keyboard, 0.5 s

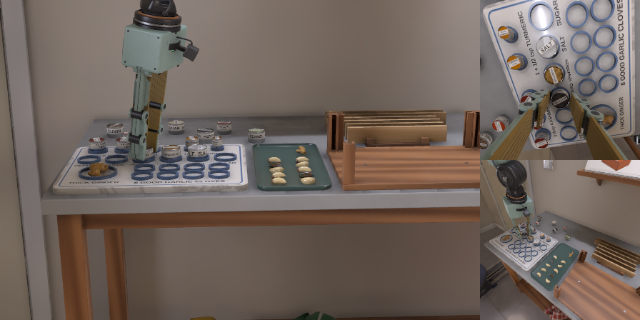R -199 423 1515, -16 99 6, -33 0 -95, 46. Camera 472, 0 29 96, 100 1 0

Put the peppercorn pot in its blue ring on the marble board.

> d18 r31 w30 k1 q1 l1
